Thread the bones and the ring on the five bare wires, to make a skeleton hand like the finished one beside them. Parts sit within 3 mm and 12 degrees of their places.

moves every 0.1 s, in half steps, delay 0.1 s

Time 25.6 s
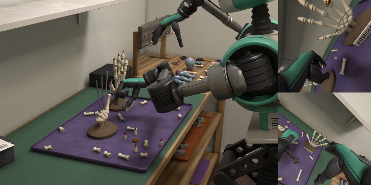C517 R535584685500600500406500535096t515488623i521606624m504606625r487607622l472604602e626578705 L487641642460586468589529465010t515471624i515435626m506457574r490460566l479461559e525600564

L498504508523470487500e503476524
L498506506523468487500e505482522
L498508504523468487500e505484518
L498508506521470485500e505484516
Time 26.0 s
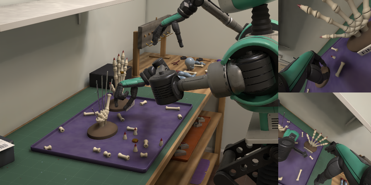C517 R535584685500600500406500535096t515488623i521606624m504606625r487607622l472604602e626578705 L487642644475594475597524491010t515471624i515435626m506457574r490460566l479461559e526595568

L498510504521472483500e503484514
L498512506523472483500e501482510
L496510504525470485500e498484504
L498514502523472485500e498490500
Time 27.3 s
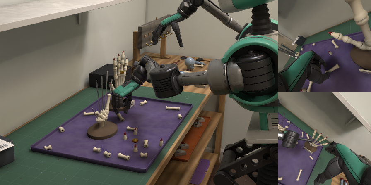C517 R535584685500600500406500535096t515488623i521606624m504606625r487607622l472604602e626578705 L488649646500600500595500531010t515471624i515435626m506457574r490460566l479461559e525592570

L502520500500500498500
L500530498t500502500i500499500
L500530498
L500522500
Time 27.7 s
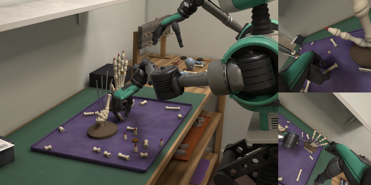C517 R535584685500600500406500535096t515488623i521606624m504606625r487607622l472604602e626578705 L488654645501600499595499531013t515473624i515433626m506456574r490460566l479461559e526594570

L500514500
L500508500
L502506500
hold
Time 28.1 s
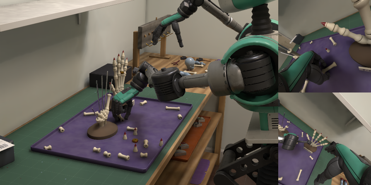C517 R535584685500600500406500535096t515488623i521606624m504606625r487607622l472604602e626578705 L488655646501600500595499531013t515473624i515434625m506456574r490460566l479461559e527595570

Li499499500
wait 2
Lt500496500i500504500
hold
L500502498t500496500i500505500
Lt500496500i500506500
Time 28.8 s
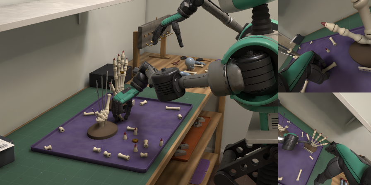C517 R535584685500600500406500535096t515488623i521606624m504606625r487607622l472604602e626578705 L488655646500600500595500531009t515470624i515435626m506457574r490460566l479461559e527595570

Li501506500
Lt500497500i501507499
Lt500496500i501507499
Li501506500
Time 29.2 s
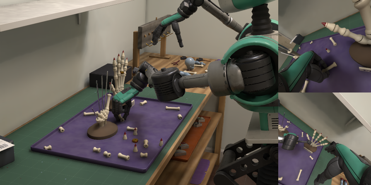C517 R535584685500600500406500535096t515488623i521606624m504606625r487607622l472604602e626578705 L488655645501600500595500531003t515466624i516441626m506457574r490460566l479461559e527595570

Lt500500499i500501500
Lt501496499i501505498m500500499r500500499
Lt501492497i501508496m500500497r500500497l500500497
L502502502
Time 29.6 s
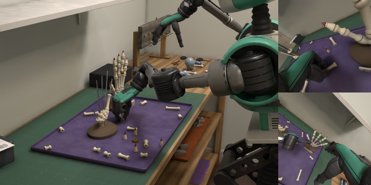C517 R535584685500600500406500535096t515488623i521606624m504606625r487607622l472604602e626578705 L488655645501600500595500531001t515466624i516443625m506456574r490460565l479461559e527595570

Lt501492498i501508498m500500497r500500497
Lm500500497r500500497l501499498
Li501507498m500500497l501499498
Lt501492498m500500497r500500497l501499498
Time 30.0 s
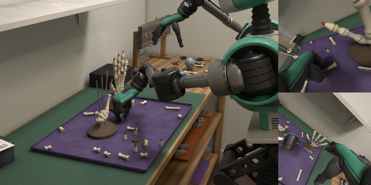C517 R535584685500600500406500535096t515488623i521606624m504606625r487607622l472604602e626578705 L488655646501600500595499531000t515465624i516444625m506456570r490460561l479460555e527595570

Lm500500497r500500497l500500498
L500496500
L500484498m500500497r500499498l500500498
L500464498500502502500
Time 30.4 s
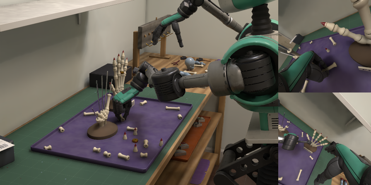C517 R535584685500600500406500535096t515488623i521606624m504606625r487607622l472604602e626578705 L488655646501600500595499531000t515465624i516444625m506456567r490460559l479460553e527594570

L500440500498508504500t501491497m500500497r500499498l500499499
L502430500494516508500
L504436502491526513500
L504446502487532515500m500499499r499498499l500499499
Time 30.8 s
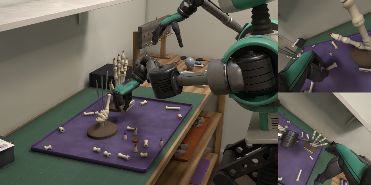C517 R535584685500600500406500535096t515488623i521606624m504606625r487607622l472604602e626578705 L488643646497600497597504523000t515465624i516444625m506456564r490459557l478459552e523590568

L504452502485534517500
L504456500487534517500e481468481
L506456500487534517500
L506456498487536517500
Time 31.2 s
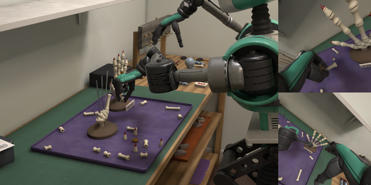C517 R535584685500600500406500535096t515488623i521606624m504606625r487607622l472604602e626578705 L488634646484598490599516498001t515465624i516444625m506455563r490457556l478458551e520584564

L508454498487536517500
L506454494489536517500
L508452492489536517500
L505452490489534517500
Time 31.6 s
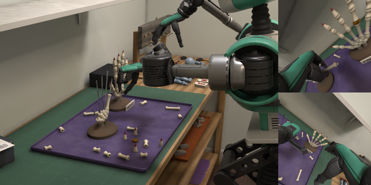C517 R535584685500600500406500535096t515488623i521606624m504606625r487607622l472604602e626578705 L489624645469594488592526471001t515465624i516444625m506455563r490457556l478458551e516578558

L503450490487534519500e484462465
L499450490487532521500e486460467
L495450488483530521500e488460469
L493454486481528521500e490464470
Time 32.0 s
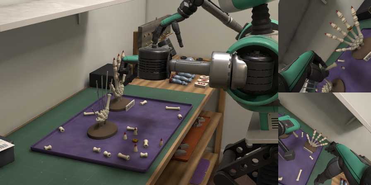C517 R535584685500600500406500535096t515488623i521606624m504606625r487607622l472604602e626578705 L489614643454588489578535448001t515465624i516444625m506455563r490457556l478458551e513570551

L491454484481528523500e492464468
L489456483481528523500e494464466
L489458481481526523500
L489460479481526523500
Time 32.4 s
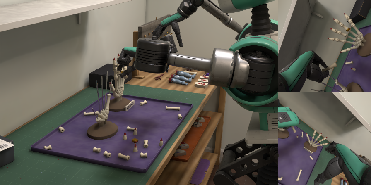C517 R535584685500600500406500535096t515488623i521606624m504606625r487607622l472604602e626578705 L486604640438578488560537429000t515465624i516444625m506455563r490457556l478458551e512563544

L489462475481528523500
L489462473481528523500
L488464471481528523500
L488466471481528523500
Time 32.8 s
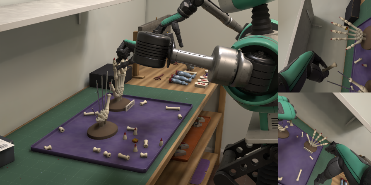C517 R535584685500600500406500535096t515488623i521606624m504606625r487607622l472604602e626578705 L484597635426566492541535416000t515465624i516444625m506455563r490457556l478458551e511559536

L488464471481526523500e505470444
L487470473481526525500e507474448
L483476477481524527500e508480456
L483490481481522529500
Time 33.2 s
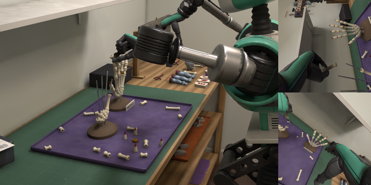C517 R535584685500600500406500535096t515488623i521606624m504606625r487607622l472604602e626578705 L480589629413550500515527405000t515465624i516444625m506455563r490457556l478458551e512552523

L483502489481522529500
L488506495481522529500
L494506498481522529500
L500504498481522529500
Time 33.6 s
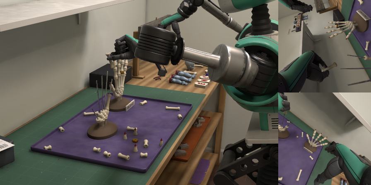C517 R535584685500600500406500535096t515488623i521606624m504606625r487607622l472604602e626578705 L477588627406532509496515401000t515465624i516444625m506455563r490457556l478458551e513552517

L500504496481522529500
L500504496481522529500
L500504496481522529500e505494482
L500504496481522527500
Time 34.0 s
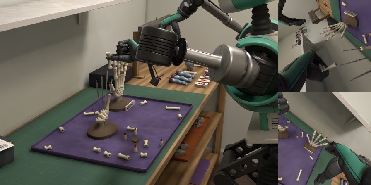C517 R535584685500600500406500535096t515488623i521606624m504606625r487607622l472604602e626578705 L477588627403514521478499402000t515465624i516444625m506455563r490457556l478458551e514552513

L500502498483520523500
L498502498489514517500
L498500498493510512500
hold
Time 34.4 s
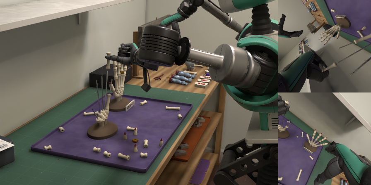C517 R535584685500600500406500535096t515488623i521606624m504606625r487607622l472604602e626578705 L477589627405502533467485407000t515465624i516444625m506455563r490457556l478458551e515552510

L500500500498502502500
hold
hold
L502500500502500500500
